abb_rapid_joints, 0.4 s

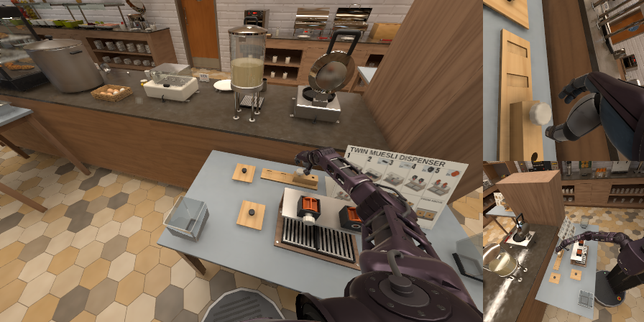R joints 39 52 -41 60 57 -39 -21, 577 -448 122, 8 -31 -95, 97 26 0, 47, tips 13 9 105, 20 69 106, 6 69 106, -8 33 55, -18 33 50. Torso joints 730. Base. Head -14 46. Camera 129 -23 713, 68 -17 -72, -25 -97 0
MoveAbsJ [39.2,51.6,-40.9,59.7,56.8,-39.3,-20.7], vmax, fine, tool0;
g_MoveTo 47.1;
Set_thumb [12.8,9.5,104.8];
Set_index [20.3,69.0,105.6];
Set_middle [5.6,69.2,105.5];
Set_ring [-8.1,33.5,55.5];
Set_little [-17.9,32.8,49.8];
Set_torso [730.5];
Set_base [0.0,0.0,0.0];
Set_head [-14.4,45.8];

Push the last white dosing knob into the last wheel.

MoveAbsJ [38.5,50.2,-41.0,57.4,57.1,-37.3,-22.0], vmax, fine, tool0;
g_MoveTo 48.5;
Set_thumb [12.8,8.5,104.8];
Set_index [20.3,70.0,105.6];
Set_middle [5.5,70.1,105.5];
Set_ring [-8.1,33.4,55.5];
Set_little [-17.4,32.3,50.0];
Set_base [0.2,-0.1,0.0];
Set_head [-14.2,45.7];
